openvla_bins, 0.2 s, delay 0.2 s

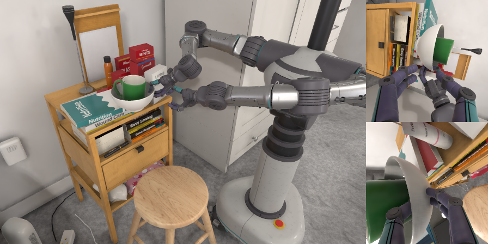R -111 -106 942, -78 43 46, 63 49 60, 0, tips 0 -7 95, 8 4 96, -8 6 96. L -39 -73 822, -78 -1 62, -29 -88 -38, 24, tips 0 17 96, 8 -17 97, -8 -18 97. Camera 1270, 2 -81 -58

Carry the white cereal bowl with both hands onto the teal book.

116 130 128 127 138 134 0 128 128 128 128 128 128 128 128 128 149 133 118 128 123 124 134 128 128 128 128 128 128 128 128 128
